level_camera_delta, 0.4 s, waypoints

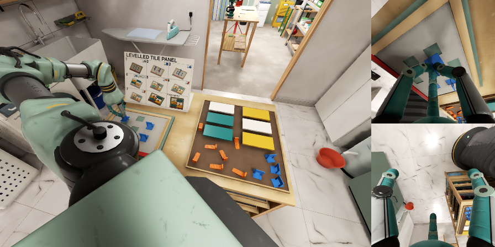R 555 375 -231, 0 100 0, -65 0 76, 142, tips 0 -82 147, 71 41 147, -71 41 147. L -337 555 533, 7 99 -8, 24 6 97, 0, tips 0 9 147, 6 -5 146, -6 -4 146. Base. Head 50 50. Camera 643, 0 77 64, 100 0 0

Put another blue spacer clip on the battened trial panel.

R500500501500500500500 L488518505501500501499t499489495i490508493m507506495 B500500500 E499500
